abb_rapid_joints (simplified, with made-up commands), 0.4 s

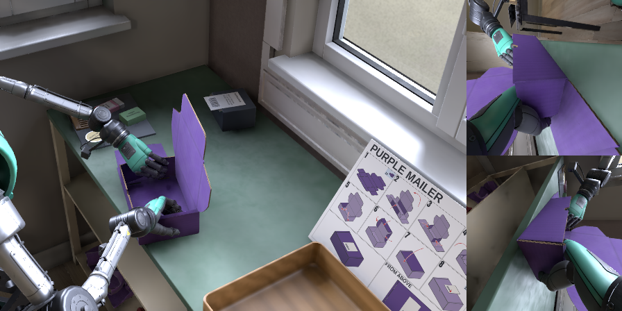R joints 20 39 -54 101 7 -30 -24, 486 -93 31, 67 -19 -72, 26 96 -1, 6, tips 12 37 123, 21 58 124, 4 59 124, -12 58 121, -27 59 109. L joints 44 41 -70 72 123 -25 -138, 560 127 20, 71 -16 -68, 21 98 -1, 0, tips 12 -35 124, 21 -48 125, 4 -50 125, -13 -52 121, -28 -53 109. Torso joints 290. Base. Camera -32 -1058 1141, 45 64 -62, 83 -55 5
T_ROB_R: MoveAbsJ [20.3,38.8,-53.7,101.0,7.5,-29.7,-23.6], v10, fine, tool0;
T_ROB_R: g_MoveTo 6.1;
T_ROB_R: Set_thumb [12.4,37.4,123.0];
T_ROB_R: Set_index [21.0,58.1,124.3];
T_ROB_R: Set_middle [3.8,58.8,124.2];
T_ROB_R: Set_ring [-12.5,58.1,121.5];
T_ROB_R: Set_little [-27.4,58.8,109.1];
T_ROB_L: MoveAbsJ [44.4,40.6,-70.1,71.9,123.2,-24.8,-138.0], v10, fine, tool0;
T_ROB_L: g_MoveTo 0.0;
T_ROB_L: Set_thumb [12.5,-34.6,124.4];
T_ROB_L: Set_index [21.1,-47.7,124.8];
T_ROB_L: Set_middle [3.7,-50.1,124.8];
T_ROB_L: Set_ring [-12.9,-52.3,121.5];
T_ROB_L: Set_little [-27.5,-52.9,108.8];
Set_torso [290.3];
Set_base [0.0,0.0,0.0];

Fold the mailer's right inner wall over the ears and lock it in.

T_ROB_R: MoveAbsJ [20.3,38.6,-53.6,100.5,7.0,-28.8,-23.8], v10, fine, tool0;
T_ROB_R: g_MoveTo 0.0;
T_ROB_R: Set_thumb [15.2,46.6,120.0];
T_ROB_R: Set_index [20.9,53.5,123.3];
T_ROB_R: Set_middle [3.8,56.3,124.0];
T_ROB_R: Set_ring [-12.5,55.9,120.4];
T_ROB_R: Set_little [-27.4,56.8,109.1];
T_ROB_L: MoveAbsJ [40.8,37.3,-64.7,67.3,125.9,-26.6,-147.2], v60, fine, tool0;
T_ROB_L: Set_thumb [14.9,-42.8,122.3];
T_ROB_L: Set_index [20.9,-45.9,124.2];
T_ROB_L: Set_middle [3.8,-48.9,124.6];
T_ROB_L: Set_ring [-12.8,-51.6,121.4];
T_ROB_L: Set_little [-27.1,-52.7,108.8];
Set_base [-0.2,-0.1,0.0];
